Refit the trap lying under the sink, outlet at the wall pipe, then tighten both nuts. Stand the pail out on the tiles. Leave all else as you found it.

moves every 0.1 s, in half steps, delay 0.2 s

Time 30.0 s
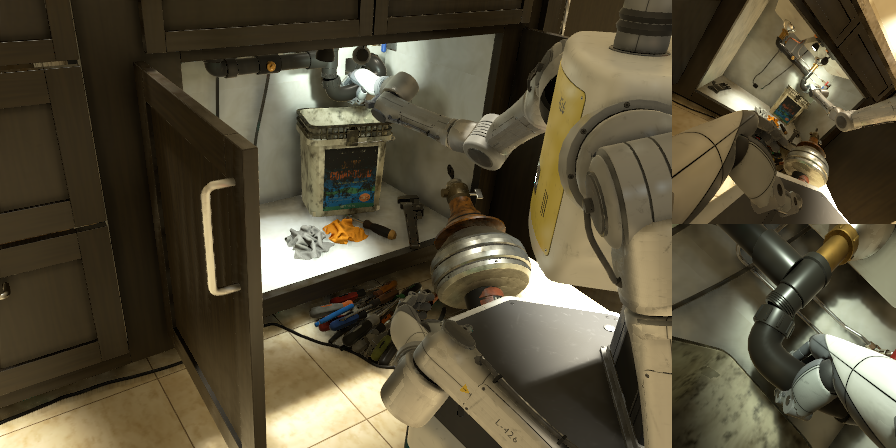C528 R515620680466572560450432554000t518545630i524562632m507551632r489554628e595611567 L552647448573524564565502424071t511493634i525406635m506405635r489405631e596642336

R492492494501500502500t494531484m500491495
R490496493499500504500t494531484m498494497
R490498493496500509500t494531484m498493496
R488500493494500514500t494531484m499492495
R488500493492500517500t494531484m500491495r500496498
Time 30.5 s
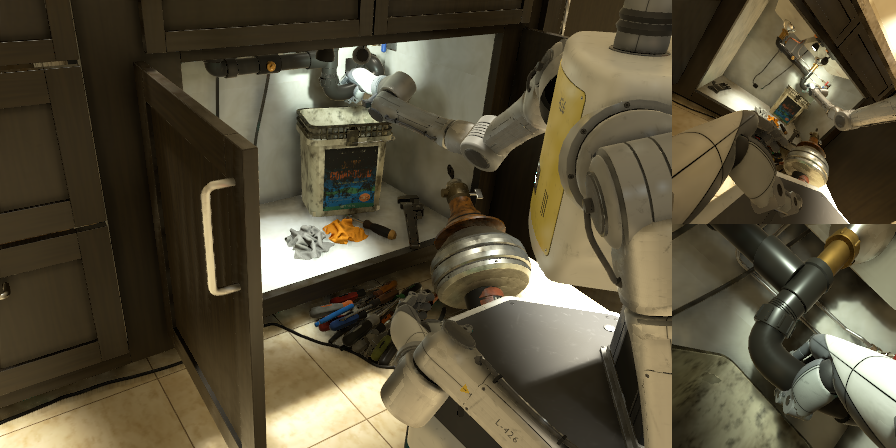C528 R512619679463572559453431555000t518545630i524562632m506550632r489554628e593612566 L552647448573524564565502424071t511493634i525406635m506405635r489405631e596642336

R490496493494500516500t494531484m499492496
R492494494496498514500t494531484m498494497
R493492496495496512500t494531484m499493496r500498499
R495486497496496509500t494531484
R496486499498496507500t494531484m500492495
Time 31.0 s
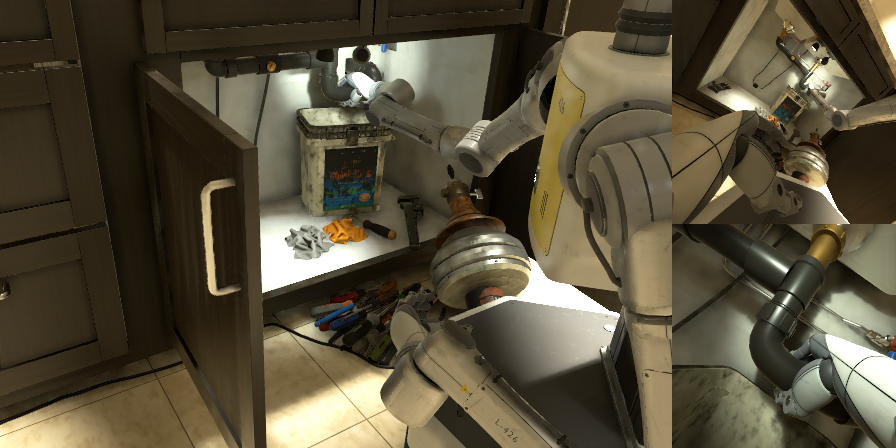C528 R509621677451569553463428559000t518544630i524562632m505549632r489553627e590614564 L552647448573524564565501424071t511493634i525406635m506405635r489405631e596642336

R496486501499492504500t494532483
R494486502499490502500t494532483
R495486504500488500500t494532484
R495486504500488500500t494532483
Rt504534482i498487495m500495498r500502502
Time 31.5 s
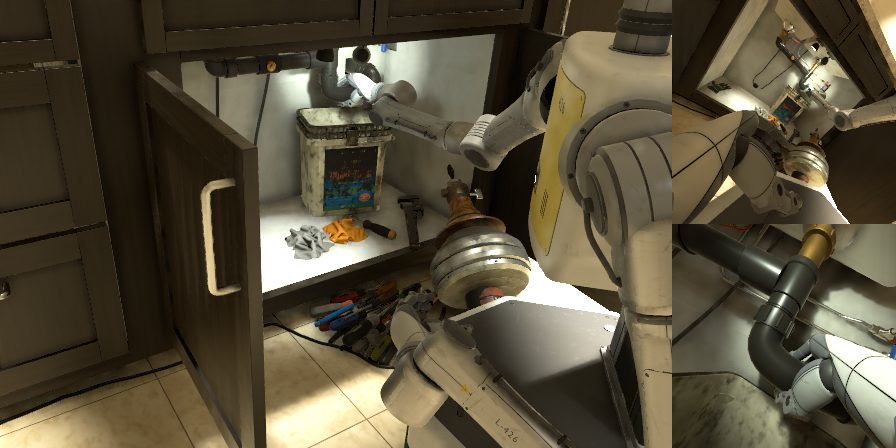C528 R508621677445568549462428558000t518544630i524561632m505548631r489552627e595610567 L552647448573524564565502424071t511493634i525406635m506405635r489405631e596642336

Rt504534482
Rt504534482m501496498
Rt504534482
R496484501t504534482
R496476501t504534482
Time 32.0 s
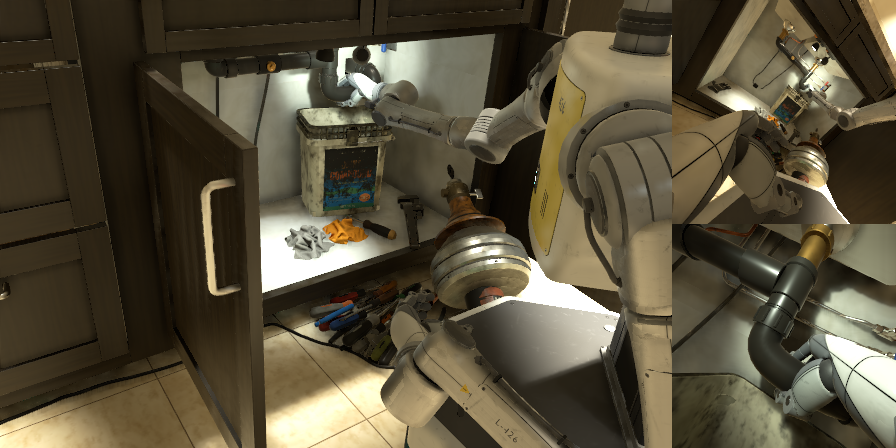C528 R507621678443567547461427557000t518544630i524560631m505547631r488554629e596608569 L552647448573524564565502424071t511493634i525406635m506405635r489405631e596642336

R496468501t504534482r500499500
R496462501t504534482
R496454501t504535481i499489496r500500501
R496450501t504535481r500502501
Rt504536481r500504501
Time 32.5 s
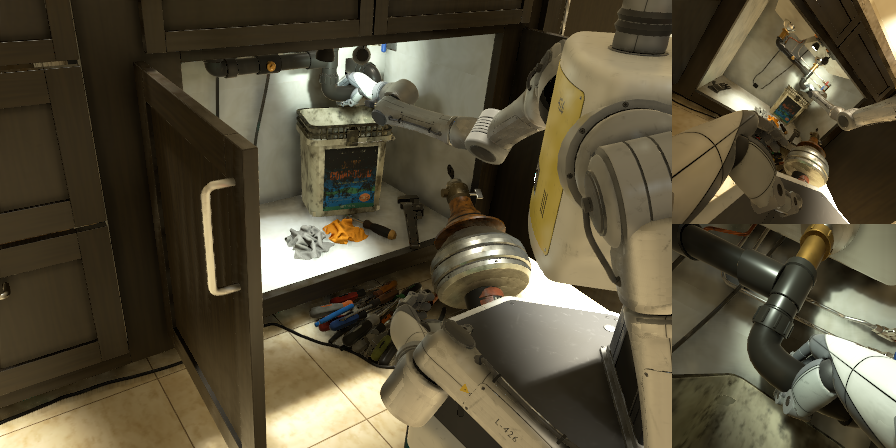C528 R508621678444568547461428557000t518543631i523558631m506547631r489554629e596608569 L552648448573524564565501424071t511493634i525406635m506405635r489405631e596642336

R496458501t504536481r500504501
R496468501t505537481r501500500
R496482501t505537481r500496498
R496492501t504536481
R496500501t504536481r500498499
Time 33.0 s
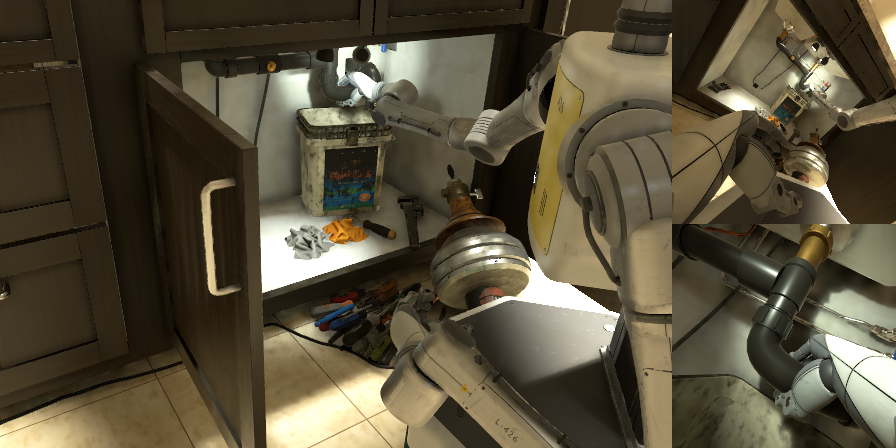C528 R507621678443567548462427557000t518542631i524558631m506546631r489557630e596609568 L552647448573524564565501424071t511493634i525406635m506405635r489405631e596642336

R496504501t504535481
Rt504534482
Rt504533483m499495497
Rt504533483i498488495
Rt504533483
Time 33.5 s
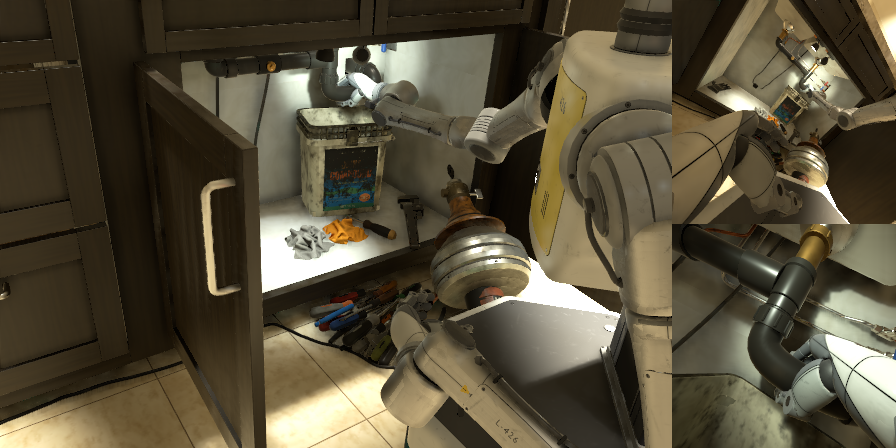C528 R508621678443567548462427557000t518545630i524560631m506548631r489554629e595608569 L552647448573524564565502424071t511493634i525406635m506405635r489405631e596642336

Rt500504497i500509499m501515506r500512502
Rt495472503i499509499m501513504r501511501
Rt494463504i498512502m501513504r501514503
Rt495468503i498518504m501512502r500515502
Rt497480500i501519503m500512501r500515502
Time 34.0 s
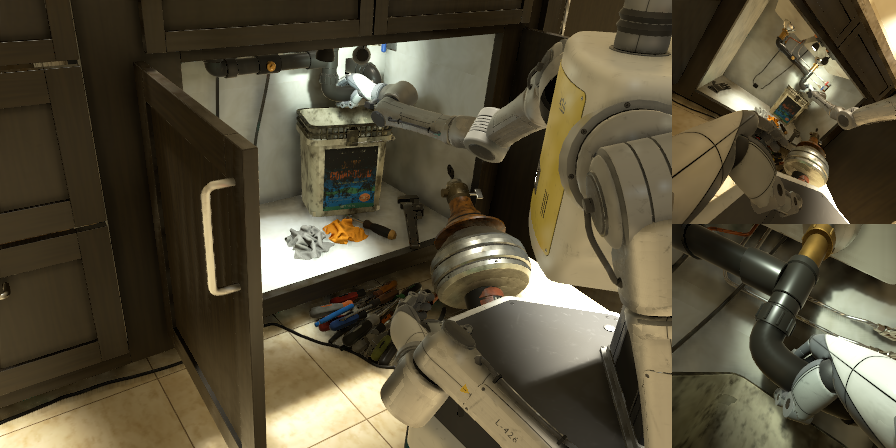C528 R506622678443567547461427556024t514524633i522569630m506560635r490566631e595607569 L552647448573524564565502424071t511493634i525406635m506405635r489405631e596642337

R501498498500500500500i503519502m500511500r499514501
Rt499496501i503514501m500512500r499514500
Ri502508501m500513500r499514499
Ri501504501m500513500r500512499
Rm500513499
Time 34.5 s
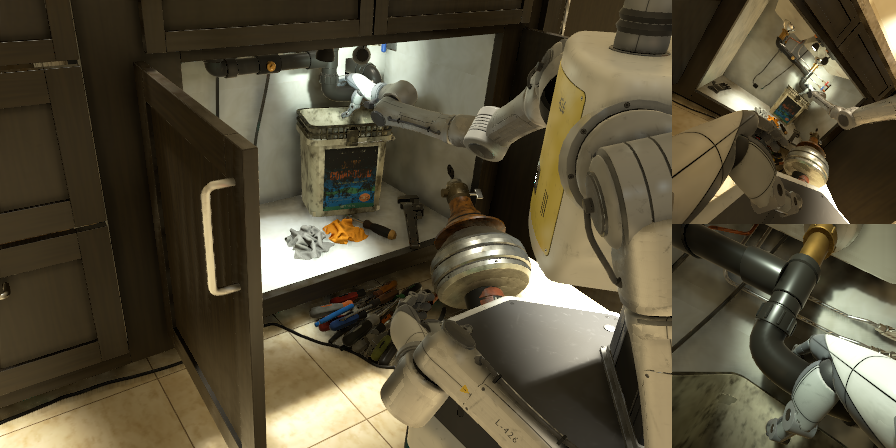C528 R507622678443568547460427556065t511505634i525595634m506579636r489590632e595607569 L552647448573524564565502424071t511493634i525406635m506405635r489405631e596642336

Rm500513499
hold
hold
R512484490
R524470481
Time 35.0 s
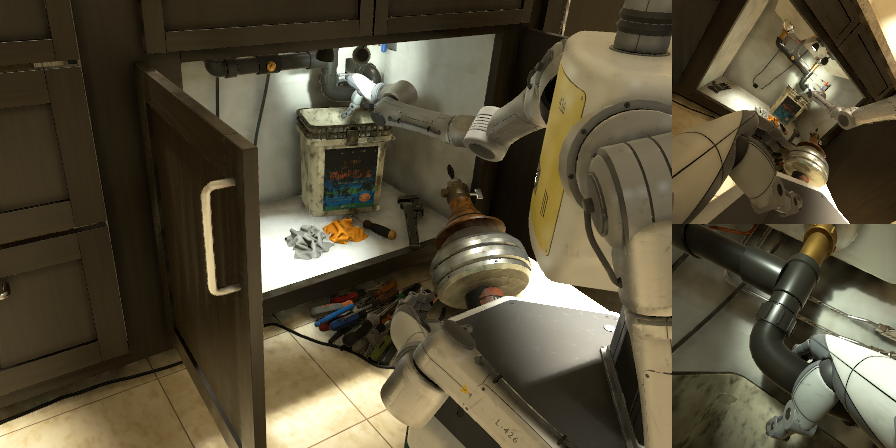C528 R507622678443568547460428556074t511506634i525596635m506596635r489596632e595607569 L552647448573524564565502424071t511493634i525406635m506405635r489405631e596642336

R537452469498502501500
R543440459494504502500
R532434458482516501500
R516436460469530502500
R501444466462540504500
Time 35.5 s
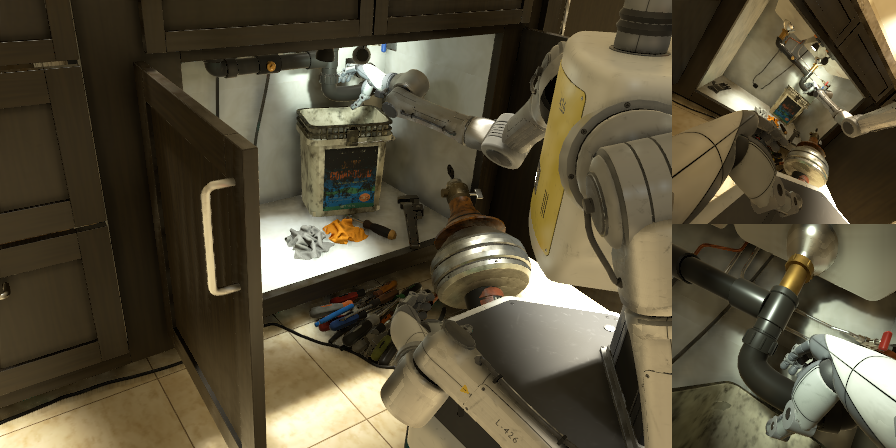C528 R515610670445570546464431563074t511506634i525596635m506596635r489596632e607612566 L552647448573524564565502424071t511493634i525406635m506405635r489405631e596642336

R492456473460544507500
R485464475465546516500e408510482
R483472476473546524500e407514472
R483482476484546531500e410524459 Le506500507
R483488476492546538500e413530447
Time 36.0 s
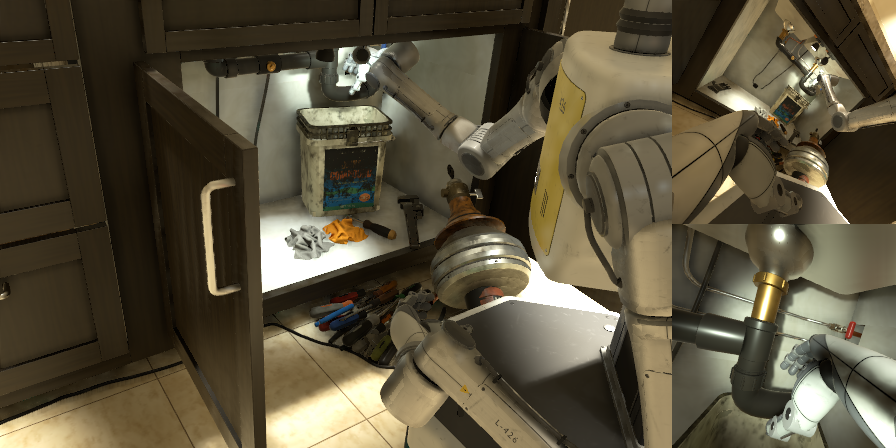C528 R514600663453578541496452588074t511506634i525596635m506596635r489596632e592616563 L552647448573524564565502424071t511493634i525406635m506405635r489405631e596642336

R485492475497546540500e415528441
R483494476501546541500e417522440
R481496476501546541500e420512443
R481496476501546541500e423504449
R481494476503546541500e429494455
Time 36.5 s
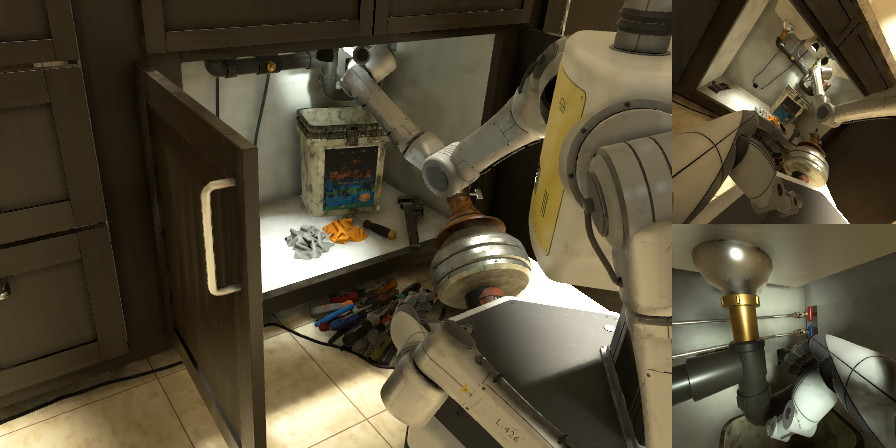C528 R511598658448563558547465581074t511506634i525596635m506596635r489596632e570622550 L552647448573524564565502424071t511493634i525406635m506405635r489405631e596642337

R481494476503546541500e434486462
R479492477503544541500e438480472
R480494479502540537500
R483494484500532529500
R488494487500524523500
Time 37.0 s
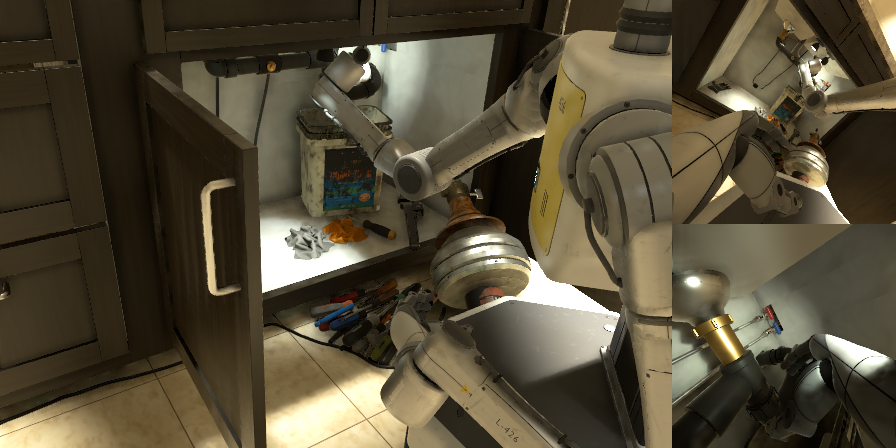C528 R506596653458542580586491550074t511506634i525596635m506596635r489596632e550620538 L552647448573524564565502424071t511493634i525406635m506405635r489405631e596642337

hold
hold
R500496500500500500500
R499496498
hold
Rt500498500i500502501m500501500r500499499
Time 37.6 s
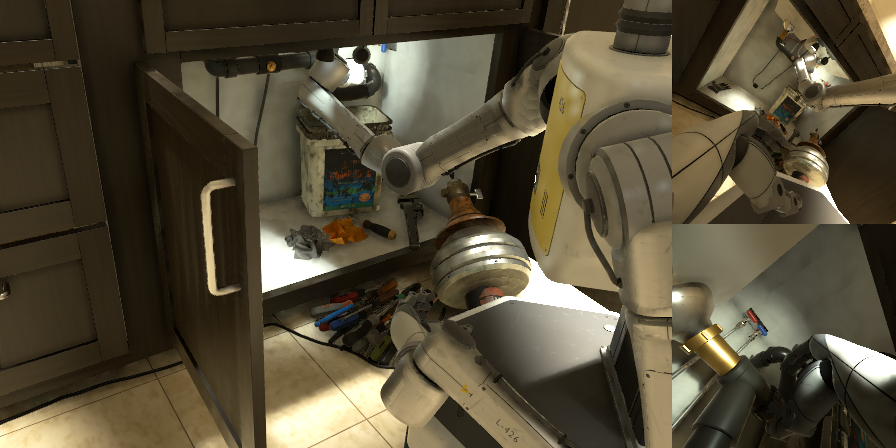C528 R505595652463537585592500540074t511506634i525596635m506596635r489596632e546617537 L552647448573524564565502424071t511493634i525406635m506405635r489405631e596642337

Rt499494500i500508501m500505500r499481495
Rt498488500i500509501m501511501r499456477
Rt498487499i500512499m501514500r500451452
Rt499491499i500508499m500511500r500470449
Rr501491469
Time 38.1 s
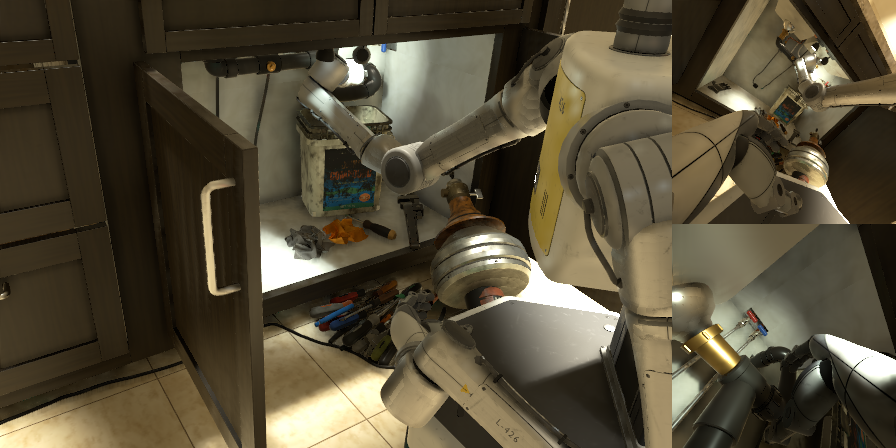C528 R505595651463538585592500540097t509494634i525608636m507607636r488552607e546617537 L552647448573524564565502424071t511493634i525406635m506405635r489405631e596642337

Rm500502500r501499490
Rr501500495
R500498500t500503501i501500500m500498500
R498500507t501507501i500497500m500495500
R494504514t502510501i500493500m500492500
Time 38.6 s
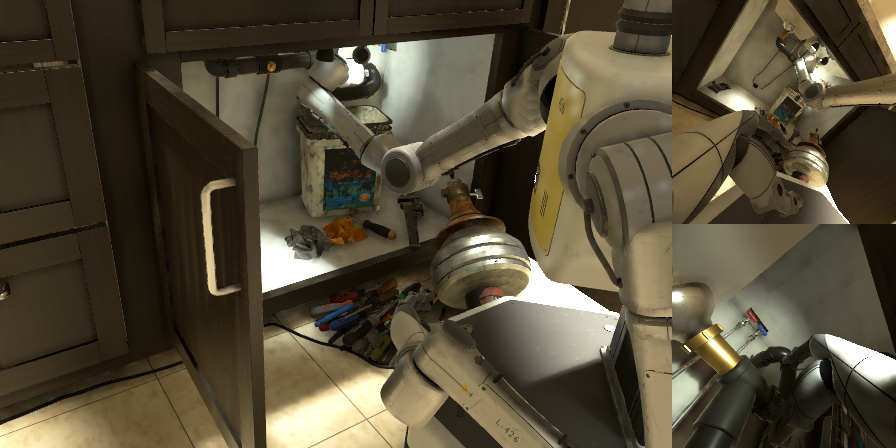C528 R505595652463538585592500540103t509491633i525610636m507612636r489543572e546617537 L552647448573524564565502424071t511493634i525406635m506405635r489405631e596642337

R490508524t502510500i500492499m500490500
R486512531t501509500m500489500
R485512535t501509500i500495499m500489500
R486512533t501503500i500495500m500495500
R489508526t500502500i500494501m500495500
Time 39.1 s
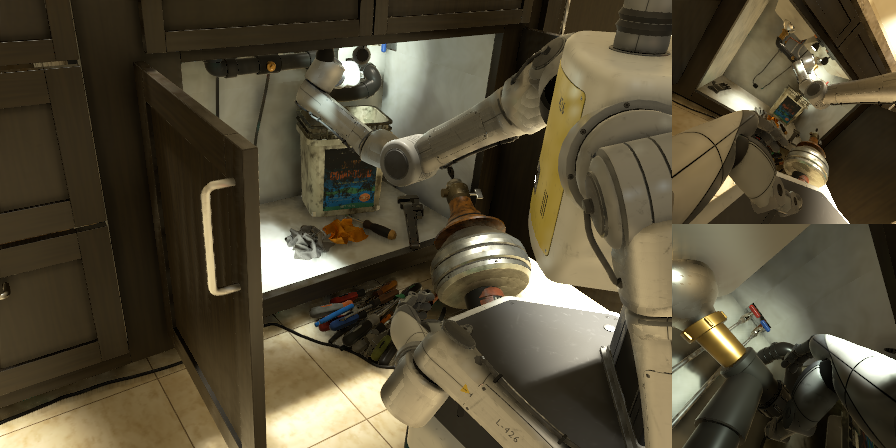C528 R502599659463538585592500540076t511506634i525600635m507597636r489543572e545612542 L552647448573524564565502424071t511493634i525406635m506405635r489405631e596642337

R491506519t500502500i500495500
Ri500496500
R501498502t500502500
Rt500505500i500498500m500496500r500500499
Rt500499500i500499500m500499500
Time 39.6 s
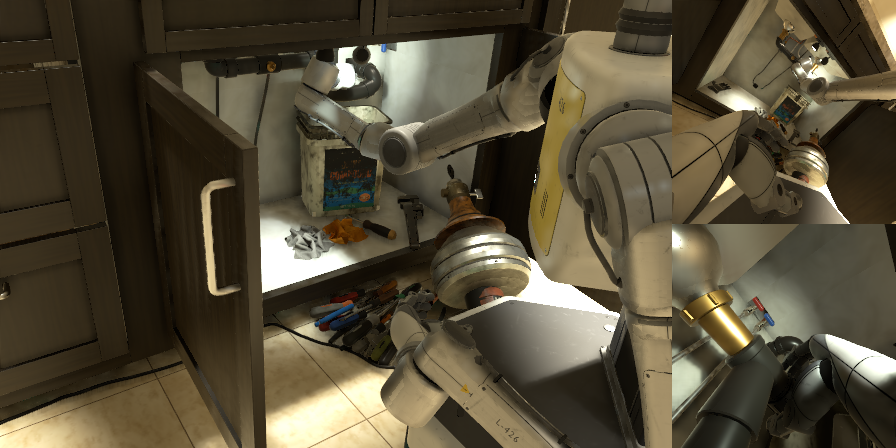C528 R500600663463537585592500540067t512509634i525592636m507592636r489543572e544609545 L552647448573524564565502424071t511493634i525406635m506405635r489405631e597642337

Rt500501500i500498500m500498500
Rt501504500i500495500m500496500
Rt501508500i500492500m500493500r500500501
Rt502510500i500490500m500490500
Rt502509500i500495500m500494500
Rt500502499i500498499m500498499
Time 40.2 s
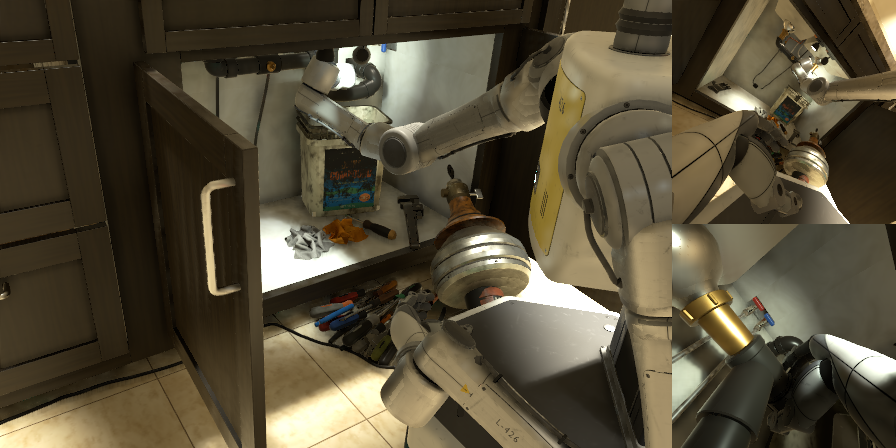C528 R500601663463538585592500540056t513514634i525587636m507587636r489543571e544609545 L552647448573524564565502424071t511493634i525406635m506405635r489405631e596642337

Rt501513498i500493499m500494498r500501498
Rt502523495i499488498m500488496r500500497
Rt502528494i499485498m500486496r500500497
Rt502527494r500500497
Rt502529493i498484497m499485496r500500497
R501496498500494500500t502529493r500500497
R504496499500486500500t502529493r500500497
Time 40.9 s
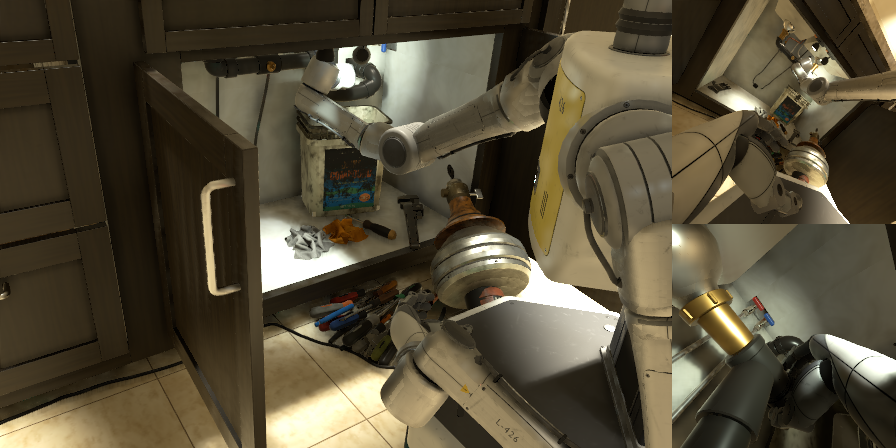C528 R500601663463538585592500540048t513519634i526583635m507582635r489544568e544609545 L552647448573524564565502424071t511493634i525406635m506405635r489405631e596642337

R506496498500476500500t502528493m500485496r500501497
R506498500500464500500t502529493r500501497
R509498502500454500500t502529493r500501497
R509498504501448502500t502528493
R510498506501446502500t502529493r500501498
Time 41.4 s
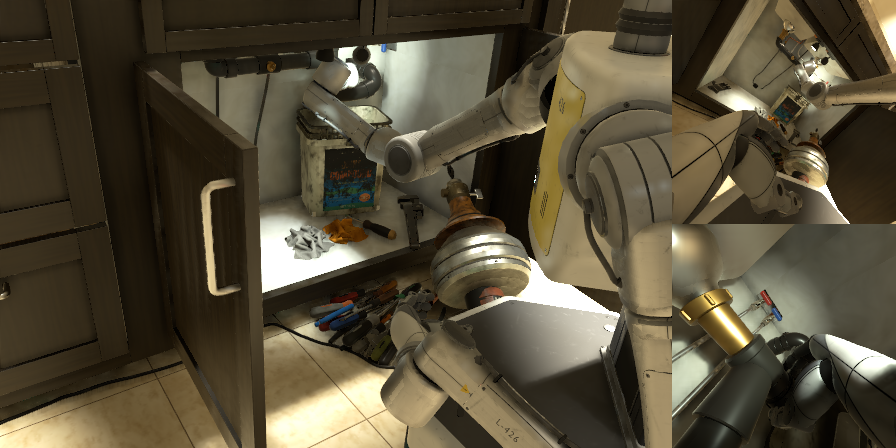C528 R500601664446538575581500558047t513519634i525583635m507582635r489544563e551616543 L552647448573524564565502424071t511493634i525406635m506405635r489405631e596642337

R508496506502444499500t502529493e578522532
R508496506502444499500t502529493r500502499e593512549
R506496507500444500500t502529493e602498559
R506496507500444500500t502529493
R504496507500442500500t502529493
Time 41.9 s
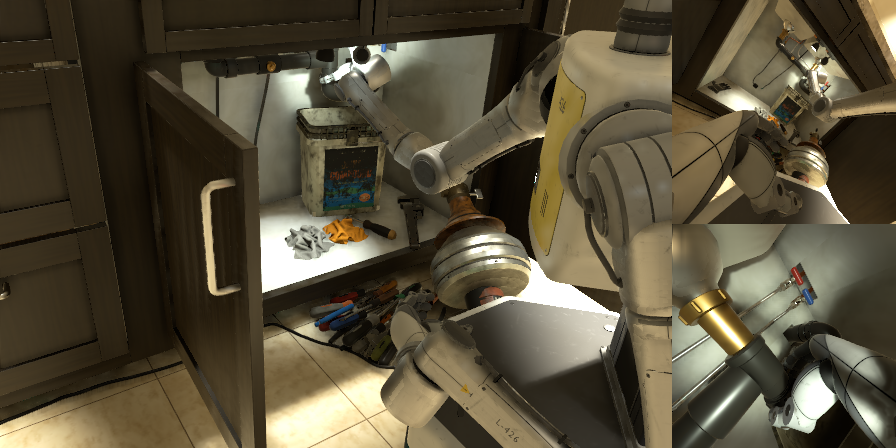C528 R500601664417537541544500590047t513519634i525583635m507582635r489546560e571620552 L552647448573524564565502424071t511493634i525406635m506405635r489405631e596642337

R504498507500442500500t502529493
R504498505500444500500t502529493
R502498506499450498500t502529493
R502498506499458498500t502528493
R503496503500470500500t502529493
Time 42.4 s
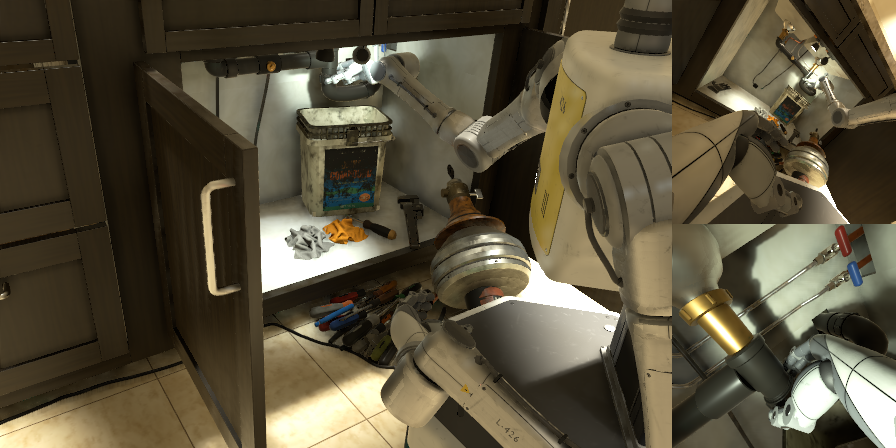C528 R500601664407537496496500600047t513519634i525583635m507582635r489547560e595606570 L552647448573524564565502424071t511493634i525406635m506405635r489405631e596642337

R502496501500482500500t502529493
R502496499500490500500t501528493
Rt501529493
Rt501528493
Rt501528493
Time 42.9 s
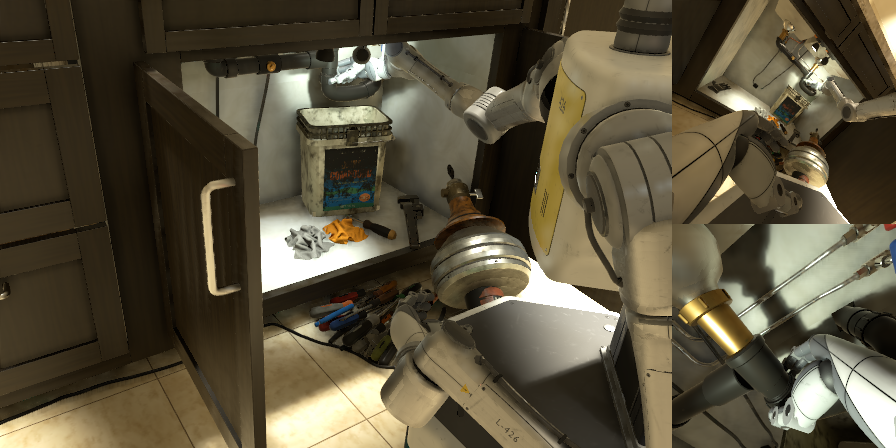C528 R500601665410537478476500597047t513519634i525583635m507582635r489547560e595597575 L552647448573524564565502424071t511493634i525406635m506405635r489405631e596642337

R501496498500502500500t501522496i499488499m500489498
R503496497500506500500t500507499i500496499m500496499
R503498495500510500500t500499500i500501500m500501500
R503498495500520500500
R502498493500532500500t500499500
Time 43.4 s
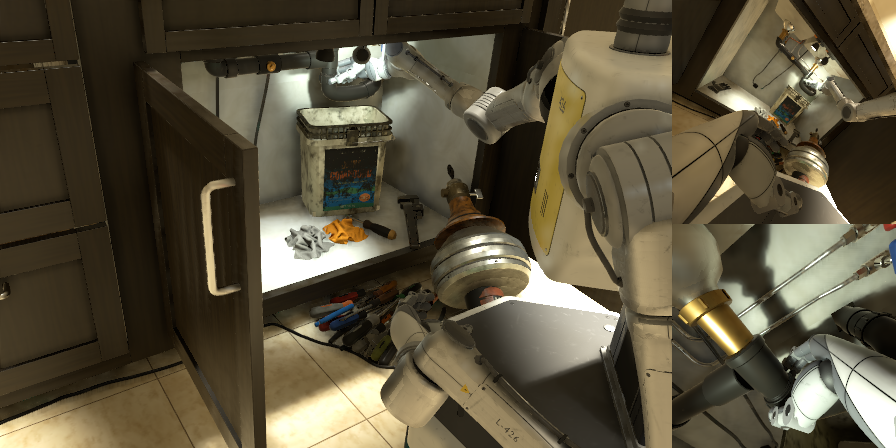C528 R500601665409537480479500598049t513518634i526584635m507583635r489547560e596599574 L552647448573524564565502424071t511493634i525406635m506405635r489405631e596642337

R499496490500542500500t500499500i499500500m500501500
R497496488501552502500t500497500i500503500m500503500
R497494488502558501500t499494500i500506500m500507500r500499503
R497496488501560502500t499493500i500507500m500507500r500497506
R497496488501562502500i500504500m500504500r500497507
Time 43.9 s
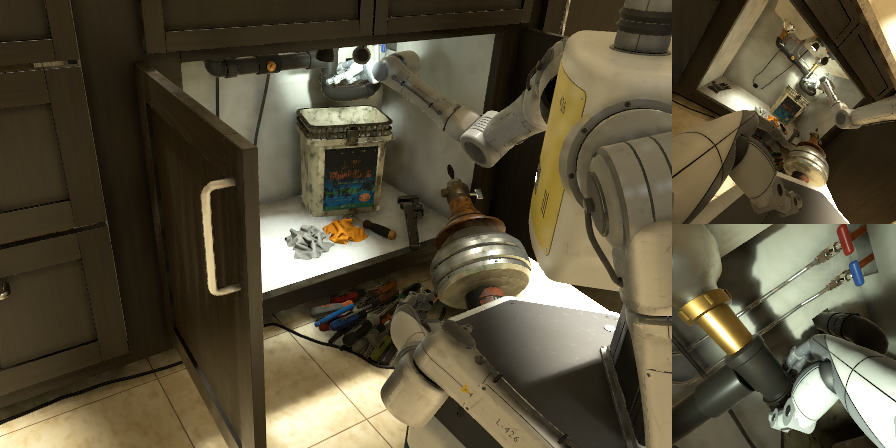C528 R501601664408538513514500599054t513515634i525586635m507586635r489547560e587616562 L552647448573524564565502424071t511493634i525406635m506405635r489405631e596642337

R495498489501562502500t500498500r500498507
R491498490500560500500r500499505e390498441
R489498491500560500500e408482459
R491496490502560499500r500500502
R491496490502556499500
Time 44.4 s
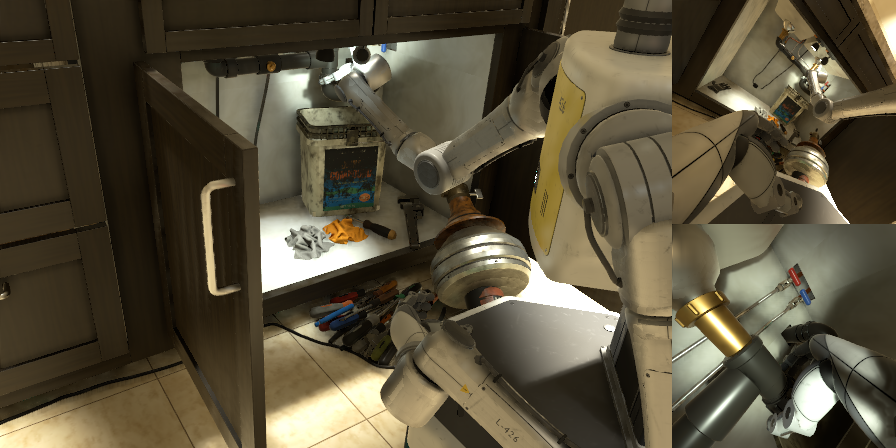C528 R501601664428538558563501578065t512510634i525592635m507591635r489543570e558619546 L552647448573524564565502424071t511493634i525406635m506405635r489405631e596642337

R492496494500548500500
R493494496500538500500
R495494497502526499500
R499496496502516499500
R499496498500508500500
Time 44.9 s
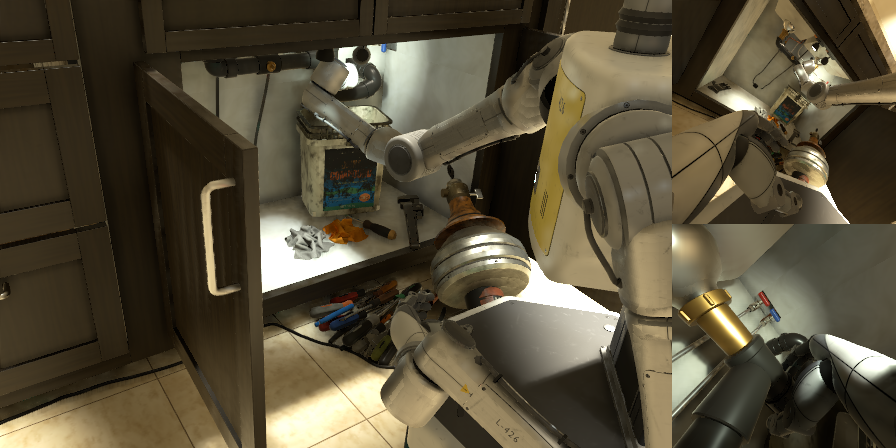C528 R500601663457538582588500547065t512510634i525592635m507591635r489543571e547612544 L552647448573524564565502424071t511493634i525406635m506405635r489405631e596642337

hold
hold
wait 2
Rt500502500i500498500m500498500
Rt501505500i500495500m500495500
Rt501508500i500492500m500492500
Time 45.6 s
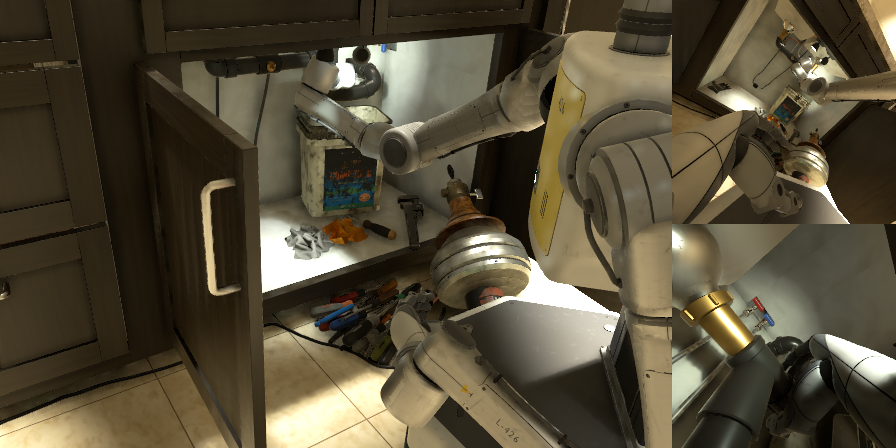C528 R500600663463538585592500540065t512510634i525591635m507591635r489543571e544609545 L552647448573524564565502424071t511493634i525406635m506405635r489405631e596642337

Rt502510500i500490500m500490500
Rt500502500i500499500m500499500
Rt500511499i500497500m500495499r500500498
Rt501523496i499492499m500490497r500500497
Rt502528494i499487498m500487496r500500497
Rt502527494r500500497
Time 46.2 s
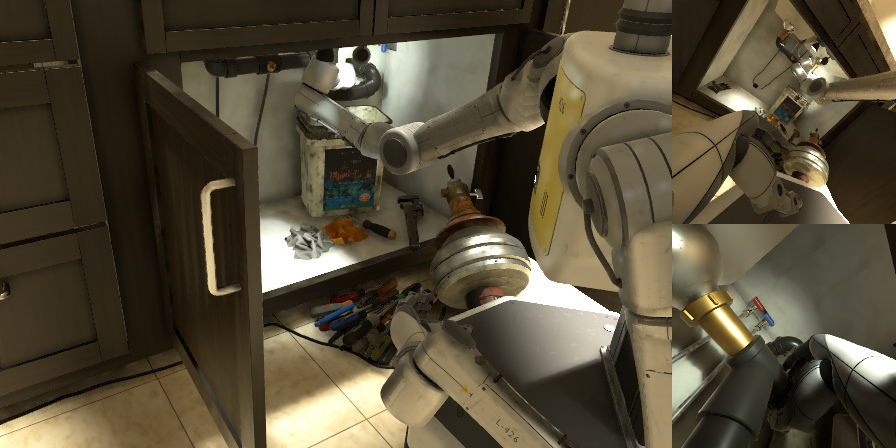C528 R500600663463538585592500540051t513517634i525584636m507585635r489543570e544609545 L552647448573524564565502424071t511493634i525406635m506405635r489405631e596642337

Rt502529493i499485497m499483496r500500497
Rt502529493r500500497
R502496499501494502500t502529493r500500497
R504498499501488502500t502529493m500484496r500501497
R504498501500476500500t502529493r500501497
R507498502500464500500t502530493i499487498r500501497
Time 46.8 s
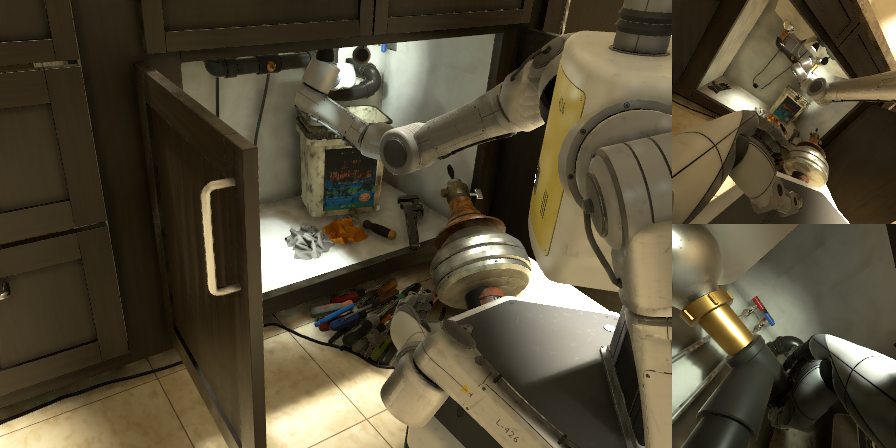C528 R500600663460537584590501543048t513518634i526582635m507584635r489543564e546611545 L552647448573524564565502424071t511493634i525406635m506405635r489405631e596642337

R507498504500454500500t502530493r500501498
R508498506502448499500t502530493
R508498506502446499500t502530493r500502499e563530518
R508498506500446500500t502530493e576520533
R507498509500446500500t502530493e588508546
